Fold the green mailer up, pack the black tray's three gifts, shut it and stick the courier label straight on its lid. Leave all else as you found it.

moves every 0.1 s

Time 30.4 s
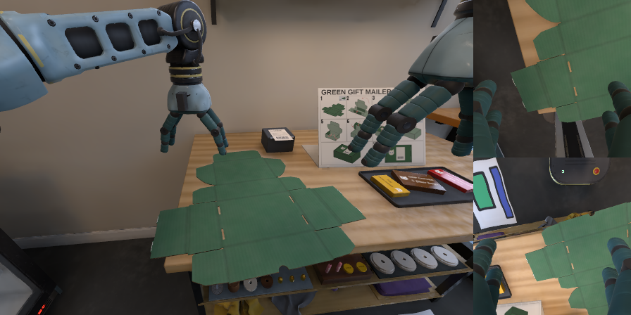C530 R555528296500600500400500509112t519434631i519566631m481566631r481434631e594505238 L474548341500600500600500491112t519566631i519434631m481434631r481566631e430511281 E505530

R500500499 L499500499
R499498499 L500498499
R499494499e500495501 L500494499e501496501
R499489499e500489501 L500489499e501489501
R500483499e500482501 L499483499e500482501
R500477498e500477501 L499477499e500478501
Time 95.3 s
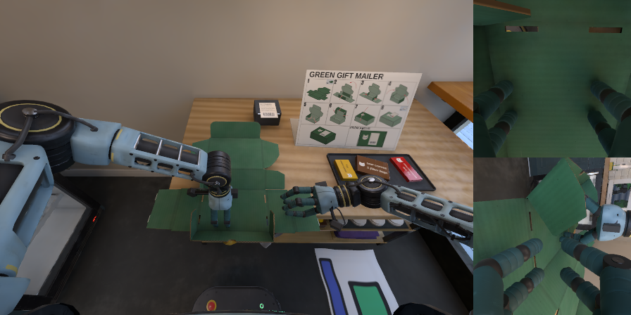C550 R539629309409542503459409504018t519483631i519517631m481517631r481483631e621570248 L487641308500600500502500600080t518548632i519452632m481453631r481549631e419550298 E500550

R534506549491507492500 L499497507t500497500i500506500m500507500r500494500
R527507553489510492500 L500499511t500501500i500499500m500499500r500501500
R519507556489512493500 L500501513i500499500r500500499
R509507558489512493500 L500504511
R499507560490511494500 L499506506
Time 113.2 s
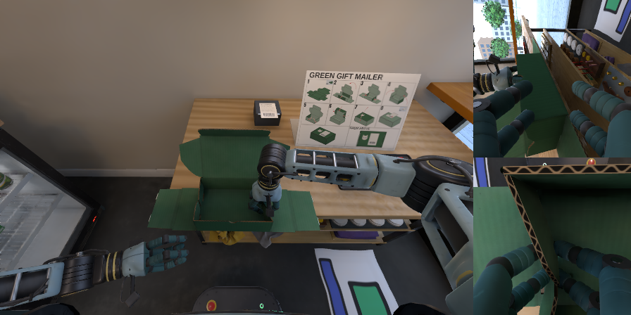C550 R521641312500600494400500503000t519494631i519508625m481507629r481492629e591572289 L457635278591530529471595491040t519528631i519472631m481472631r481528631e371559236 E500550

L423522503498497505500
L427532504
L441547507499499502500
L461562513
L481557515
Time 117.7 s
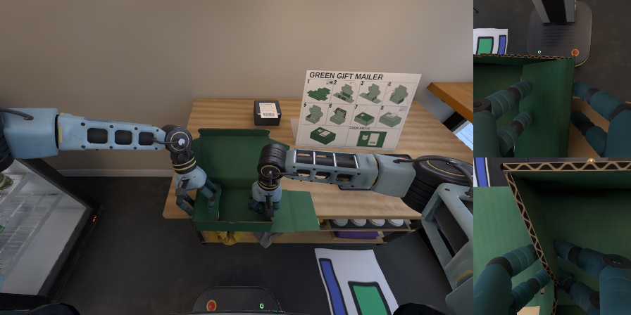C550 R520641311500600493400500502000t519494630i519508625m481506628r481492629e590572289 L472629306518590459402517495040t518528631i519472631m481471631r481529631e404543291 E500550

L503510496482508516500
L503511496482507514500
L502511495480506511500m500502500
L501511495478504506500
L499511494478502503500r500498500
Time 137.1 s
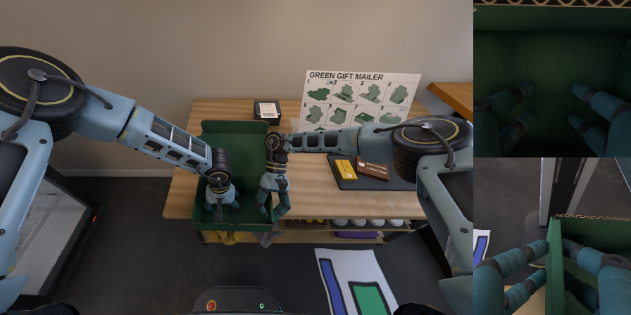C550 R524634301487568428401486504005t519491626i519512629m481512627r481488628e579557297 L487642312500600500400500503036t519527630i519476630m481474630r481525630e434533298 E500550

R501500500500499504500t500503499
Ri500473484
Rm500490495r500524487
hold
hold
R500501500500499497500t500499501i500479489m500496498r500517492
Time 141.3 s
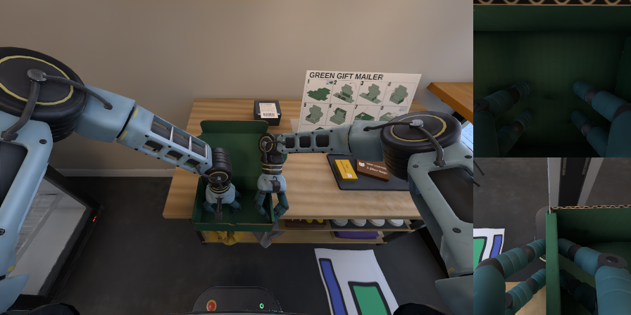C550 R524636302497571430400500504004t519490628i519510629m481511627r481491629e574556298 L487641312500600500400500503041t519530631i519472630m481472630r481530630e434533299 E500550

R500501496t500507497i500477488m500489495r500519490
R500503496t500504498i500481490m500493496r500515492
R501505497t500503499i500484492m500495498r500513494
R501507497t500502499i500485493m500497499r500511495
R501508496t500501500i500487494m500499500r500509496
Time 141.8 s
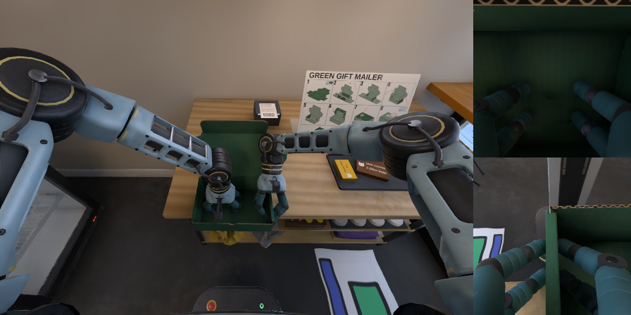C550 R524637302498571430400500504005t519489628i519510630m481512628r481490629e574557299 L487642312500600500400500503041t519530631i519472630m481472630r481530630e434534299 E500550

R501510496i500488495r500508496
Rt500500499i500489495m500499499
Rt500499500m500500499r500507497
R502510496i500490495
hold
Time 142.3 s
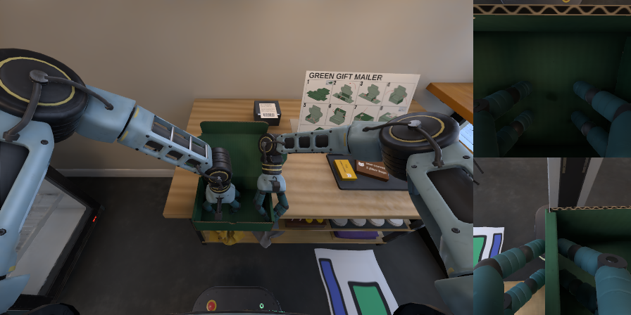C550 R524637303497572431400500504006t519487628i519510630m481512627r481490629e574557299 L487642313500600500400500503041t519530631i519472630m481472630r481530630e434534300 E500550

Ri500490496r500507497
hold
Rm500500501
hold
Ri500491496r500506498
hold
R502506497t500499500i500492497m500501500r500505498
R501500498493498500500t500496501i500499499m500504501r500499500
R501496500499497500500t500493503i500508501m500507503r500492502
R501495502510498500500t500493502i500510501m500507502r500490502
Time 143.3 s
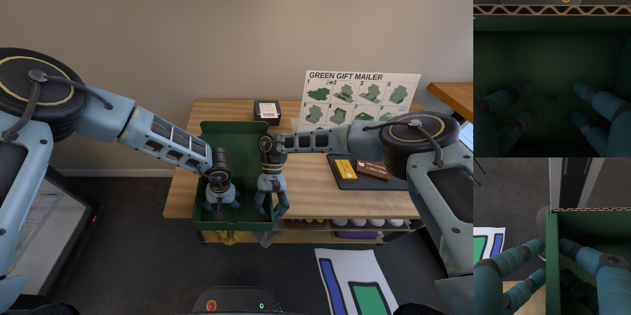C550 R524636302499572430400500502013t519484629i519513630m481516629r481488629e574556299 L487641312500600500400500503041t519530631i519472630m481472630r481530630e434534299 E500550

R501494505522499500500t500495502i500510501m500505502r500491502
R500493507529500500500i500506501
R499494510532500500500i500502500
R499496512533500500500
R500498514534500500500 Lr500499501
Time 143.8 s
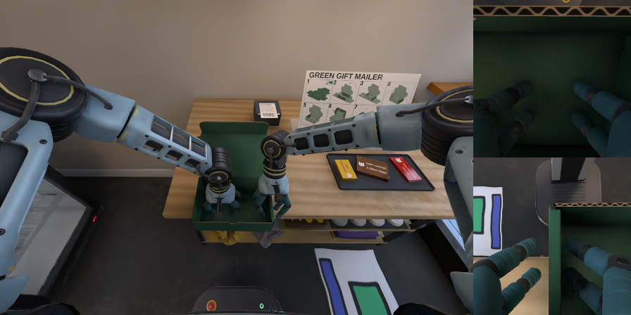C550 R525635306500593464400501501027t519479631i519521631m481521631r481479631e581542296 L487641312500600500400500503041t519530631i519472630m481472630r481530630e433534299 E500550

R500499514534500500500
R499499512528500500500e503476493
hold
R499499503507500501500
hold
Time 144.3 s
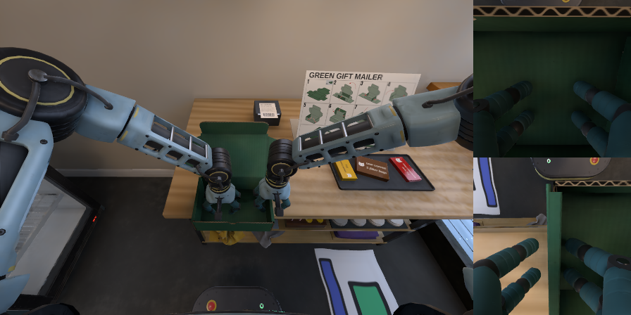C550 R525634311500600498400500502026t519479631i519521631m481521631r481479631e582533293 L487641312499600500400499503041t519530631i519472630m481472630r481530631e434534299 E500550

hold
hold
Lr500499500
hold
R500501500
R500502500
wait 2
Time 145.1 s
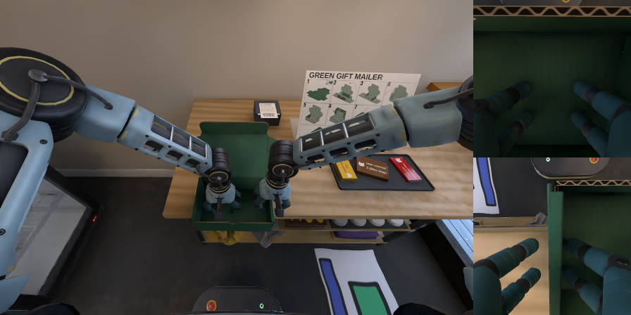C550 R525635311500600499400500502026t519479631i519521631m481521631r481479631e582534293 L487642312500600500400500503041t519530631i519472630m481472630r481530631e434534299 E500550

hold
Rt500506500i500495500m500495500r500505500 L499496500
L498482500
Rt500506500m500495500r500505500 L498468500
R499498499501500500500t500506500i500495500m500495500r500505500 L499458498t500501500i500499500m500499500r500501500
Rt500506500i500495500m500495500r500505500 L499457497500499500500
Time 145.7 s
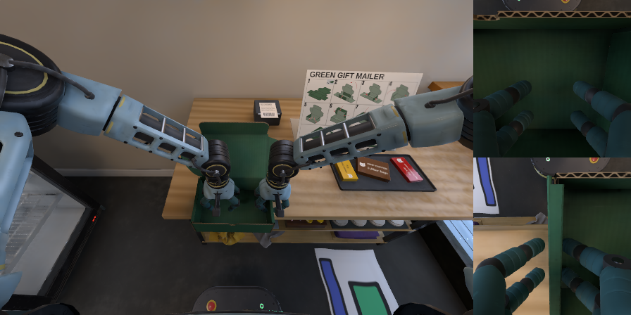C550 R525635310500600499400500502014t519486631i519516631m481515631r481485631e583533291 L486633311500600500400500503043t519530631i519471631m481471631r481529631e430528295 E500550

Rt500506500m500495500r500505500e502505501 L499458498
Rt500506500i500495500m500494500r500505500e504508501 L499459499
R499501501501500500500t500501499i500499500m500499499r500505500e505510501 L498460500500500499500
R499500505t500503499m500498499r500501500 L492470502503505496500
R498500509t500508496i500491496m500489495r500508496 L484481504506510492500
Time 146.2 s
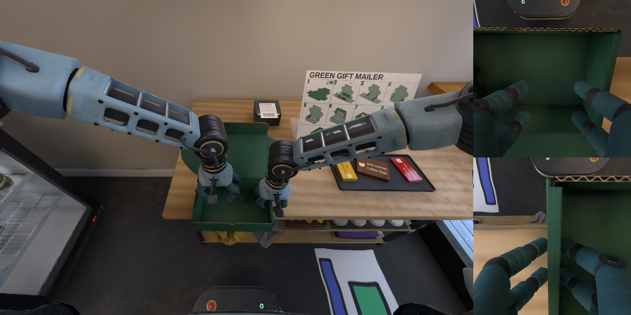C550 R524635311500600500400500501007t519490632i519513631m481513632r481490632e584536292 L485616312502600501400502504044t519530631i519470631m481470631r481530631e423520290 E500550

R497500512t500513494i500482492m500480491r500516492 L479490505508514489500
R497500514t500517492i500477488m500475487r500521488 L477493506509516488500
R498500513m500476488r500520489 L477494506510517487500
R498500513t500515493m500477488 L478493506510517487500e450517477
R498500513 L478493506510516487500e448526475
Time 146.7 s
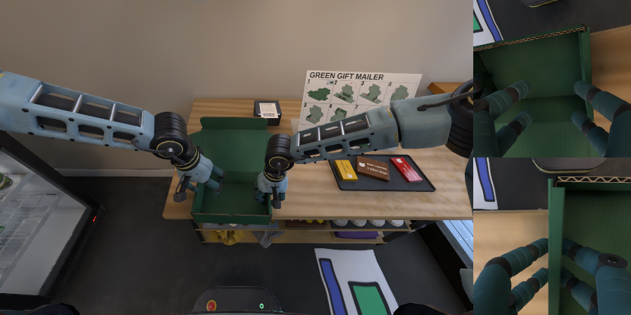C550 R524635317500600500400500502003t519492631i519512631m481511631r481491630e583537293 L477612315521597512405517528044t519530631i519470631m481470631r481530631e403521282 E500550

R498500513 L478494506510516488500e447534472
R498500513 L477494507510516488500e452538470
R498500514 L477495507510516488500e456541467
R498499514 L477494507510516487500e463539465
R499500513500499500500 L477495507510516488500
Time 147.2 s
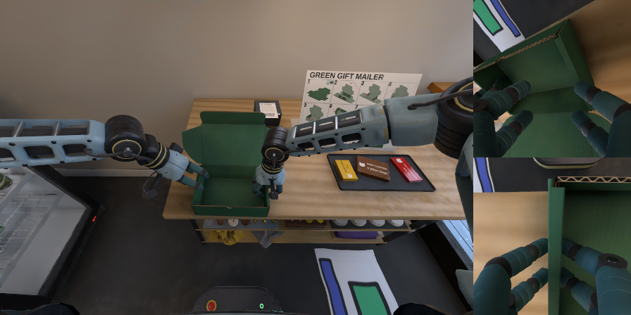C550 R523635323500600500400500501003t519492631i519512631m481511631r481491630e581539294 L468609318543589517420529552044t519530631i519470631m481470631r481530631e383537269 E500550

R499500513 L478495507510516488500
R499500513 L480495509511516488500
R499499514 L481496511511516487500
R499500513 L482497512510517487500
R499500514 L482498513510517487500
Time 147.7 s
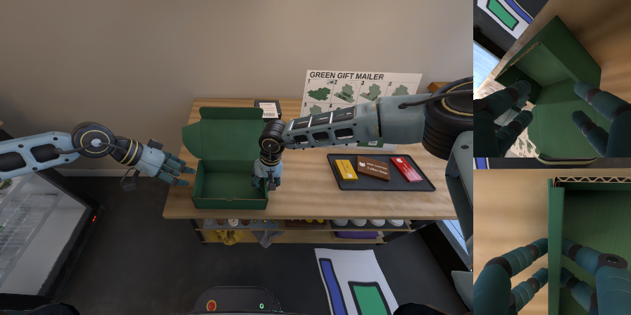C550 R522634329500600499400500501003t519492631i519512631m481511631r481491630e579541295 L459607323563576517441533574044t519530631i519470631m481470631r481530631e375547258 E500550

R499500513 L483498513511517487500
R499499513 L483498513511516487500
R499499513 L483497513511516487500
R499500513 L483497513511516487500
R498500513 L484497513511516487500
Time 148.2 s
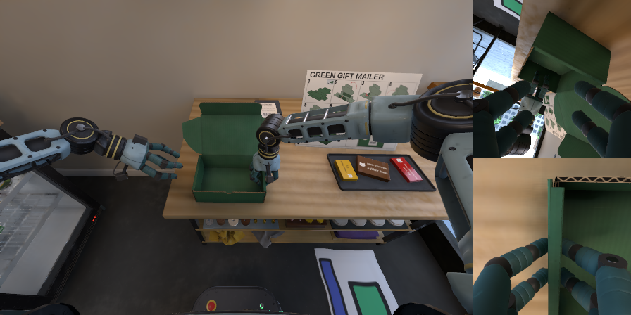C550 R522634335500600499400500501003t519492631i519512631m481511631r481491630e577543296 L452606328579560509467529590044t519530631i519470631m481470631r481530631e375551257 E500550

R498500514 L484498513511516487500
R499499514 L484498513510516488500
R499500513 L484497513511516488500
R499500512 L486497513510516488500
R500499508 L491497509507511491500
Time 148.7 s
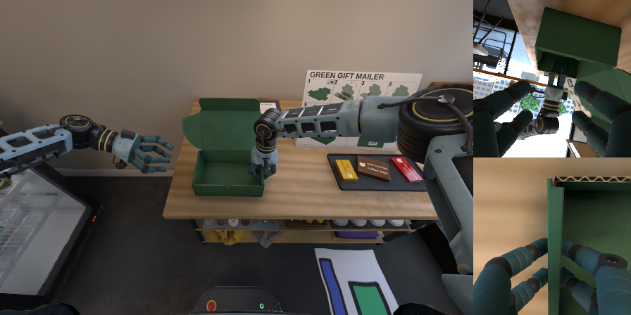C550 R521634341500600499400500501003t519492631i519512631m481511631r481491630e573545298 L445605334590544496495519598044t519530631i519470631m481470631r481530631e379555265 E500550

L496499504
hold
L501499498501500500500
R501500499
hold
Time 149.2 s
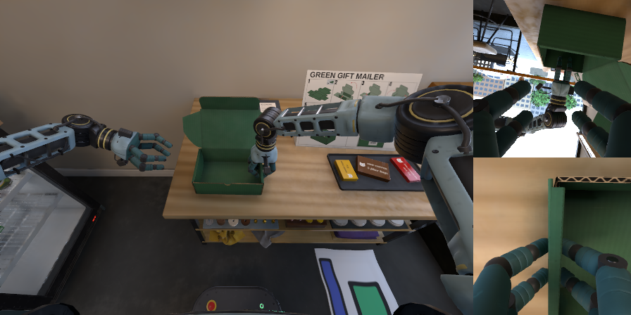C550 R521634342500600500400500501003t519492631i519512631m481511631r481491630e573545298 L444604335591540493501516599044t519530631i519470631m481470631r481530631e381557268 E500550

Rt500507497i500488495m500488495r500510495
Rt500501500i500501500m500501500r500499500
Rt500498500i500502500m500502500r500498500
Rt500496500i500504500m500504500r500496500
Rt500488500i500510500m500510500r500490500
Rt500476499i500522500m500522499r500478500
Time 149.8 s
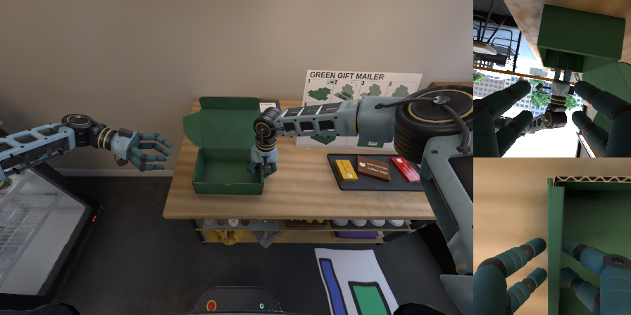C550 R521635342500600500400500501020t519483631i519519631m481519631r481484631e573545298 L444604335591540493500516599044t519530631i519470631m481470631r481530631e381557267 E500550

Rt500475500i500526500m500525500r500473500
Rt500481500i500518500
Rm500510500
Ri500503500
hold
hold
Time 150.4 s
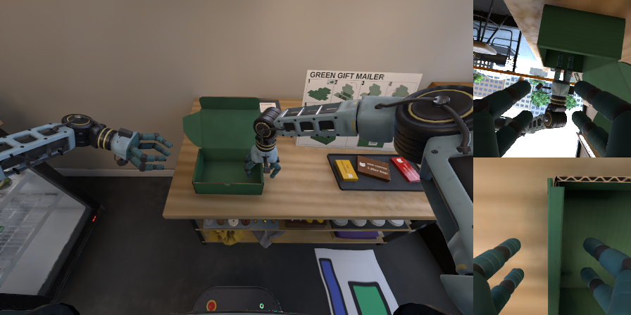C550 R521635342500600500400500501064t519460631i519540631m481540631r481460631e573545298 L444604335591540493500516599044t519530631i519470631m481470631r481530631e380557267 E500550

R500490499
R500474499
R500459500
R500451500500501500500
R512453498
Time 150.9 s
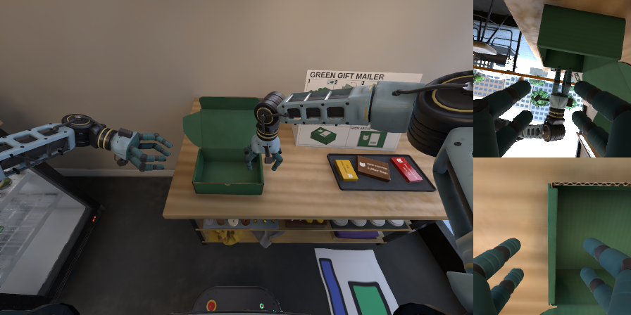C550 R520621343500600500400500501065t519460631i519540631m481540631r481459631e575540296 L444604335591540493500516599044t519530631i519470631m481470631r481530631e381557267 E500550

R534461493
R557474491e544484479
R571487492500499500500e549490475
R576497494500498500500
R577501496499497499500
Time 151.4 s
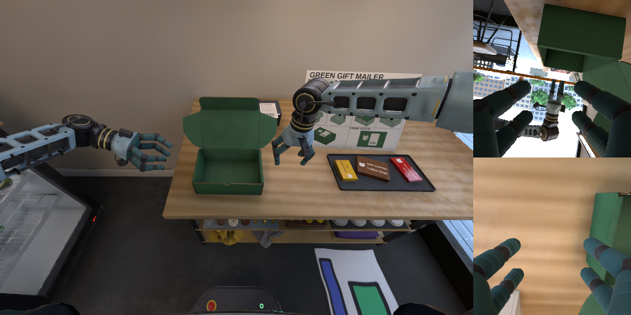C550 R545613340499600501400499500065t519460631i519540631m481540631r481459631e592533287 L444605335591540493500516599044t519530631i519470631m481470631r481530631e380557268 E500550

R577503496499497499500e543512471
R578504496499497499500e541516469
R578505495e537516468
R578506496500498499500
R577507497500498499500e526518473
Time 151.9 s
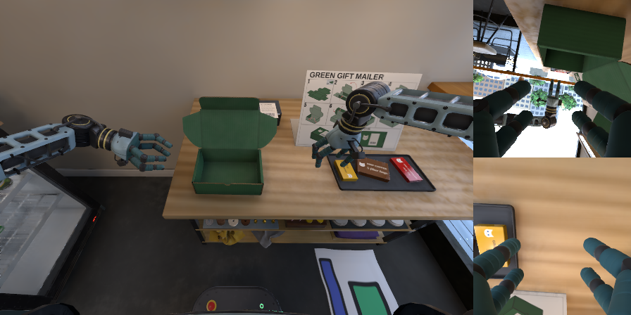C550 R577615339499600500400499496065t519460631i519540631m481540631r481459631e609539274 L444605335591540493500516599044t519530631i519470631m481470631r481530631e380557268 E500550

R577508497500498499500e522519475
R578509497500498499500
R578509497500498499500
R578509497500498498500
R578508497500498498500
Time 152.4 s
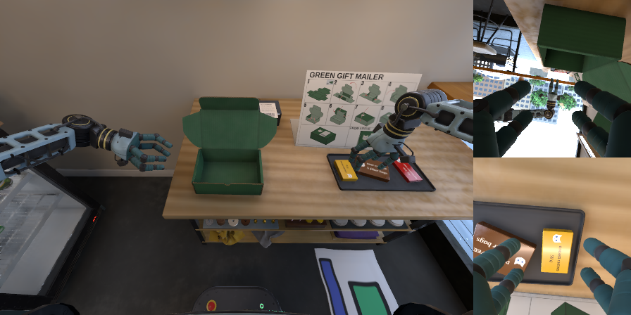C550 R609618338499600500400499493065t519460631i519540631m481540631r481459631e617546264 L444605335591540493500516599044t519530631i519470631m481470631r481530631e380557268 E500550

R577509497500498499500
R577509497500498499500
R564507497
R540504498
hold
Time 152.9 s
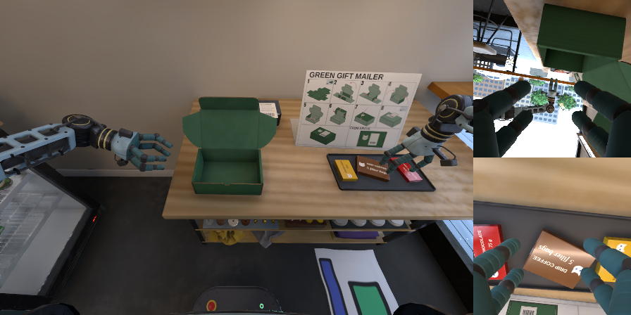C550 R635621338499600500400499491065t519460631i519540631m481540631r481459631e616549265 L444605335591540493500516599044t519530631i519470631m481470631r481530631e380557268 E500550

hold
hold
hold
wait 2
R500499498
R500498497
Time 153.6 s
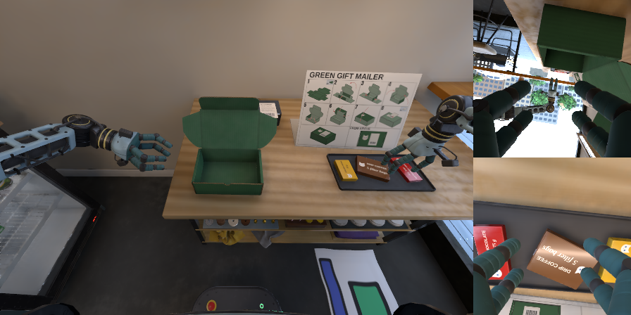C550 R636621338500600500400500491065t519460631i519540631m481540631r481459631e616549265 L444605335591540493500516599044t519530631i519470631m481470631r481530631e380557268 E500550

hold
hold
hold
hold
B502496500
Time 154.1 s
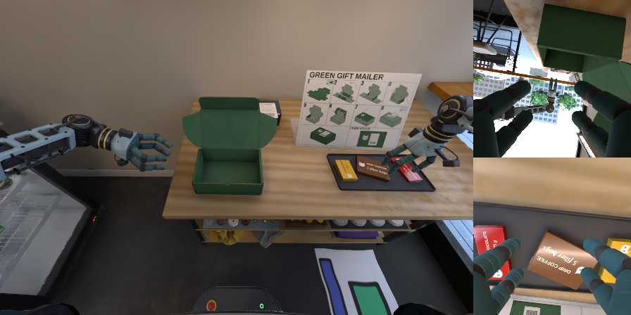C550 R636621337500600500400500491065t519460631i519540631m481540631r481459631e617549265 L444605335591540493500516599044t519530631i519470631m481470631r481530631e380557268 E500550

B507486500
B514472499
B520461499
B523456499
B522457499
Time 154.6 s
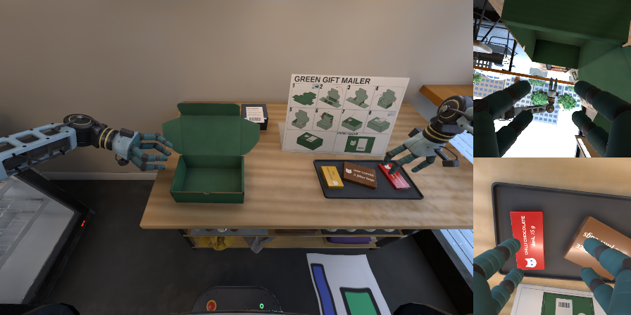C550 R636622337500600500400500491065t519460631i519540631m481540631r481459631e613549263 L444605336591541493500516599044t519530631i519470631m481470631r481530631e377557266 E500550

R498498498 B517465499
B510479500
hold
hold
hold
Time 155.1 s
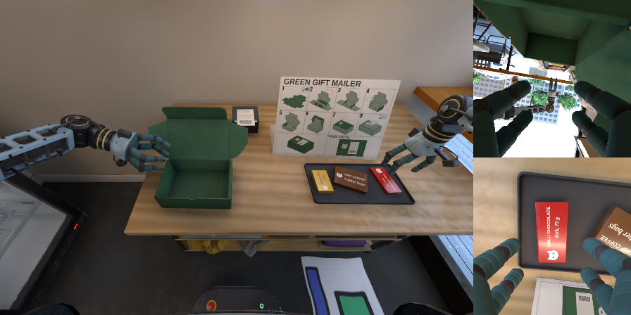C550 R635620337500600500400500491065t519460631i519540631m481540631r481459631e618549264 L443605335591540493500515599044t519530631i519470631m481470631r481530631e380557268 E500550

hold
hold
hold
hold
hold
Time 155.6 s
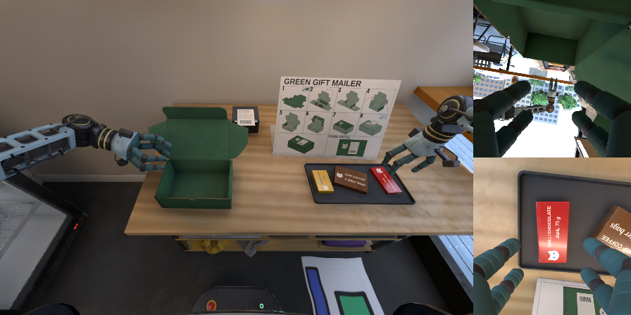C550 R636621337500600500400500491065t519460631i519540631m481540631r481459631e617549264 L444605335591540493500516599044t519530631i519470631m481470631r481530631e380557268 E500550

hold
hold
hold
R500511498r500501501
R500523497
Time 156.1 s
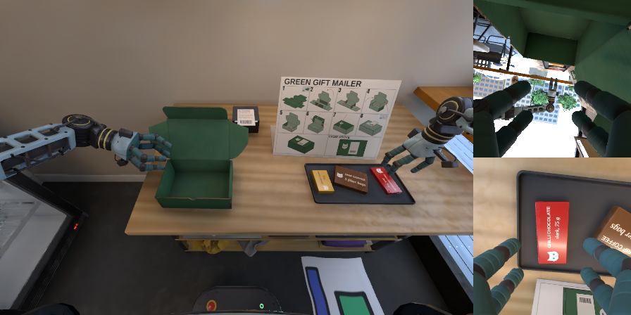C550 R636623337500600500400500491065t519460631i519540631m481540631r481460631e617549265 L444605335591540493500516599044t519530631i519470631m481470631r481530631e380557268 E500550

R500532497500501500500
R500534497
R500530498
R500525498
R500522498
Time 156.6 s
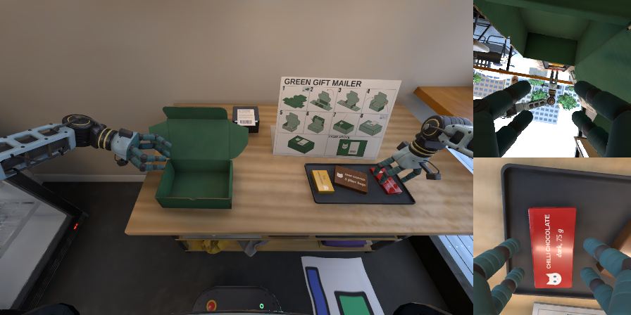C550 R636636336500600500400500492065t519460631i519540631m481540631r481460632e615554267 L444605335591540493500516599044t519530631i519470631m481470631r481530631e380557268 E500550

R499519499
R499513499
hold
hold
hold
R500499498501501500500t500504500i500495500m500495500r500504500
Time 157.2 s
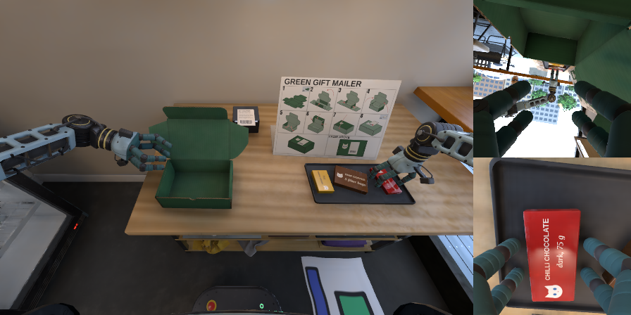C550 R636641337500600500400500492065t519460631i519540631m481540631r481460632e614557269 L444605335591540493500516599044t519530631i519470631m481470631r481530631e380557268 E500550

hold
Rt500504500r500504500
Rt500505500i500495500m500495500r500505500
Rt500505500i500495500m500495500r500505500
Rt500505500i500495500m500495500r500505500
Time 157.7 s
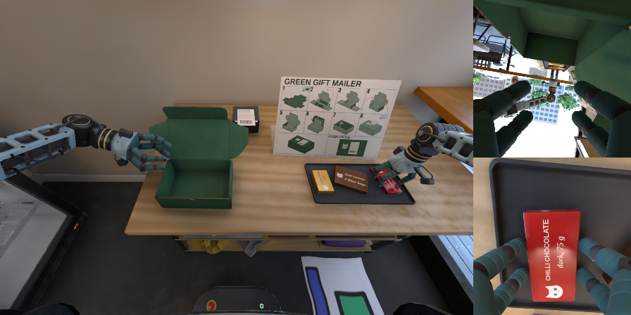C550 R636641336500600501400500493052t519466631i519534631m481534631r481466632e615556268 L444605335591540493500516599044t519530631i519470631m481470631r481530631e380557268 E500550

Rt500505500i500495500m500495500r500506500
Rt500501499i500498499m500498499r500502499
R499488499t500507499i500489498m500489498r500511498
R499469499t500513497i500480495m500480495r500520495
R488453497t500516496i500475493m500475493r500525493
R467448493
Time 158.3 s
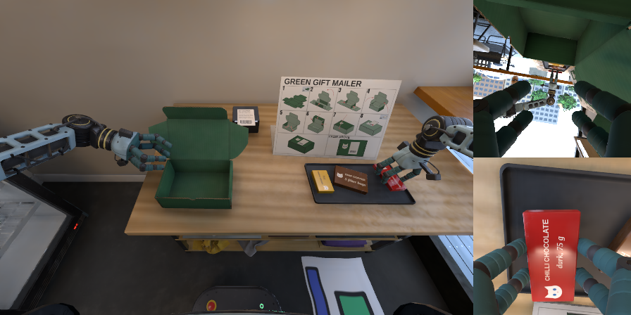C550 R635633336500600501400500493046t519469631i519532631m481532631r481469631e616553265 L444605335591540493500516599044t519530631i519470631m481470631r481530631e380557268 E500550

R446454490
R432462489
R425473490e502488494
R421483491499501501500
R419489491
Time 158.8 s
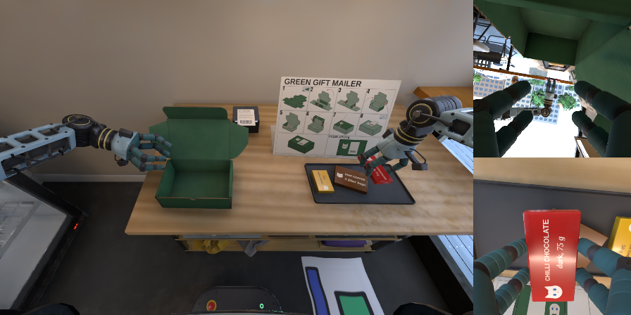C550 R608618333501600501400501493046t519469631i519532631m481532631r481469631e620547258 L444605336591540493500516599044t519530631i519470631m481470631r481530631e380557268 E500550

R417492491499502501500
R417493491
R417494491499502501500e483488528
R416494491
R417494491
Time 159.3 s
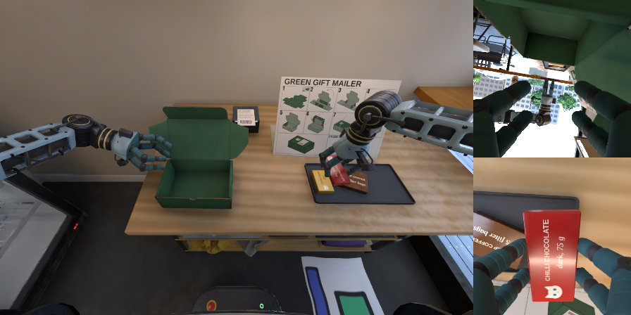C550 R573615331501600501400501496046t519469631i519532631m481532631r481469631e614543268 L444605335591540493500516599044t519530631i519470631m481470631r481530631e380557268 E500550

R416494491500501501500
R416495493500502501500
R416496495500502502500e455491541
R417498497500502502500
R416498499500503502500
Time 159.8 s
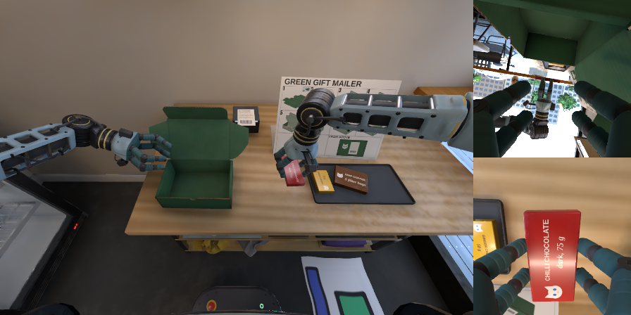C550 R538613329501600501400501498046t519469631i519532631m481532631r481469631e598539285 L444605335591540493500516599044t519530631i519470631m481470631r481530631e380557268 E500550

R416499499500503501500
R416499499
R416499499500502501500
R431499498
R457499498
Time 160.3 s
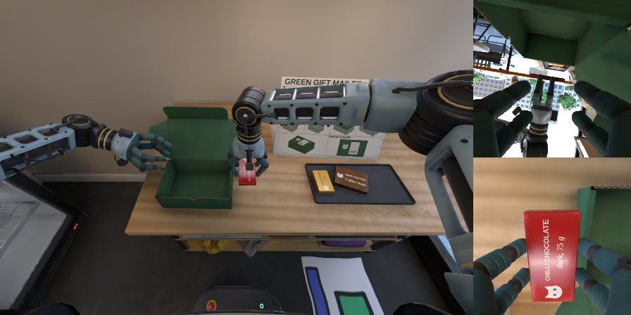C550 R504613330501600500400501502046t519469631i519532631m481532631r481469631e571540297 L444605335591540493500516599044t519530631i519470631m481470631r481530631e381557267 E500550

R482499498501501502500
hold
hold
hold
B500501500
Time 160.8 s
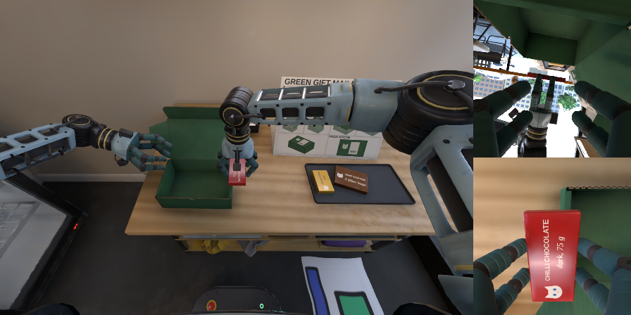C550 R499613330500600500400500502046t519469631i519532631m481532631r481469631e567540298 L444605335591540493500516599044t519530631i519470631m481470631r481530631e380557268 E500550

B500508500
B500520500
B500533500
B500543500
B500549500
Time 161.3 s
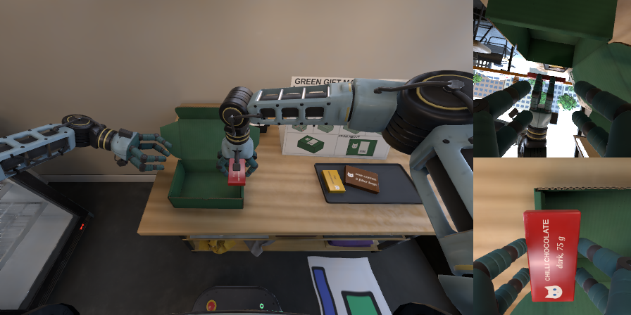C550 R499613330499600501400499502046t519469631i519532631m481532631r481469631e566540298 L443605335591540493500516599044t519530631i519470631m481470631r481530631e379557268 E500550

B501548500
B501543500
R504500499500500500500 B500533500
B500520500
R504499498
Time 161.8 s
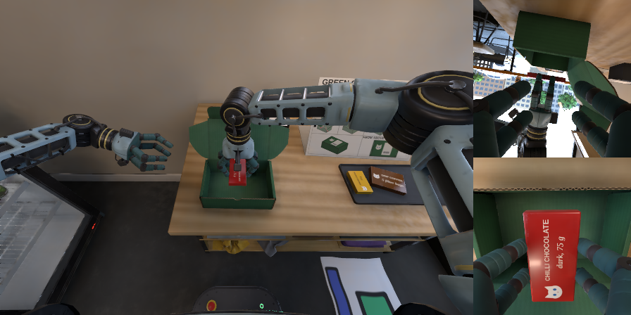C550 R500613329500600500400500502046t519469631i519532631m481532631r481469631e570540298 L445605335591540493501516599044t519530631i519470631m481470631r481530631e383557268 E500550

hold
hold
hold
hold
hold
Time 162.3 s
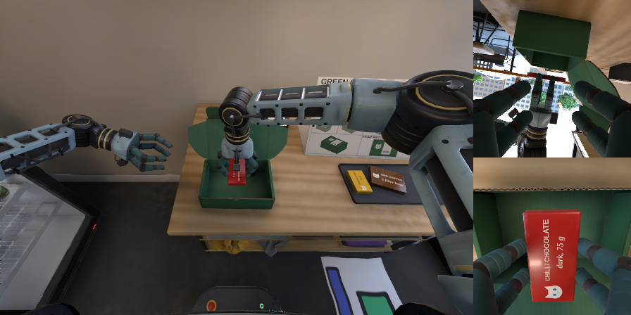C550 R499613329500600500400500502046t519469631i519532631m481532631r481469631e567540298 L444605335591540493500516599044t519530631i519470631m481470631r481530631e380557267 E500550

R501499499
hold
hold
hold
hold
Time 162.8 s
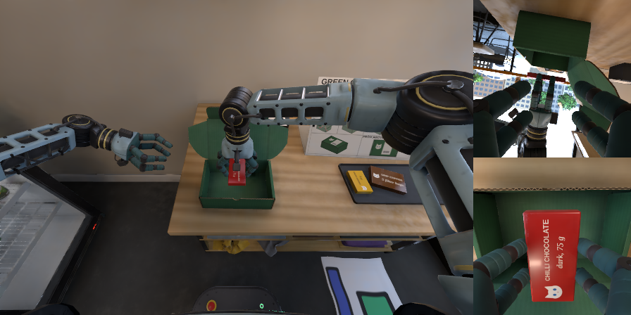C550 R499613330500600500400500502046t519469631i519532631m481532631r481469631e567540298 L444605335591540493500516599044t519530631i519470631m481470631r481530631e380557268 E500550

R502511499
R503524500
R503539500
R502548499
R501553499
